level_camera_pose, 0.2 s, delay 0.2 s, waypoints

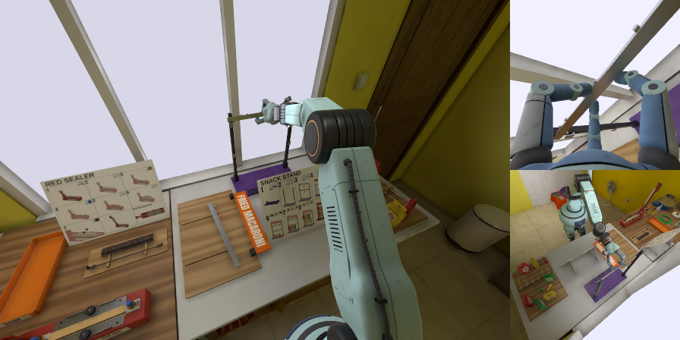R 41 386 858, -34 38 86, 19 92 -34, 42, tips 0 -13 134, 33 21 146, -32 16 147. Base. Camera 1578, 0 66 75, 100 0 0
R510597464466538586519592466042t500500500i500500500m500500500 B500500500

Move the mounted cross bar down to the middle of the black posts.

R511594461466538586518592466028t500503499i500497500m505494499 B500500501
